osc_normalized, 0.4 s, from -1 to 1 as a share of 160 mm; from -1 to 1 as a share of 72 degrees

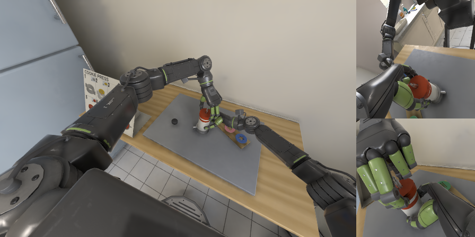R 531 56 76, -39 75 -53, 89 46 0, 53, tips 15 12 124, 24 80 125, 6 80 125, -10 43 56, -22 42 51. L 531 60 152, 1 1 -100, 59 81 1, 61, tips 16 -10 125, 24 -86 126, 7 -86 125, -10 -42 56, -22 -41 51. Base. Camera 96 30 588, 60 25 -76, 39 -92 0

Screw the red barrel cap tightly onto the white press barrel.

[0.001, -0.003, 0.000, 0.000, 0.000, 0.000, 0.21, 0.000, 0.000, 0.000, 0.000, 0.000, 0.000, 0.000, 0.000, 0.000, 0.000, 0.000, 0.000, 0.000, 0.000, 0.000, 0.003, -0.006, 0.003, -0.002, 0.003, -0.256, 0.05, 0.000, 0.000, 0.000, 0.000, 0.000, 0.000, 0.000, 0.000, 0.000, 0.000, 0.000, 0.000, 0.000, 0.000, 0.000, 0.000, 0.000, 0.000]
